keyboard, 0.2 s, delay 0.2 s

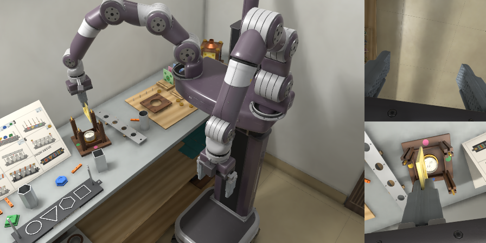R -443 838 1113, 0 100 0, -83 0 -56, 3. L 94 776 615, 0 100 0, 75 0 -66, 94. Base. Camera 1108, -1 65 76, 100 1 0

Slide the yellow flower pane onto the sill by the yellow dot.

R> d7 f13 w24 x3
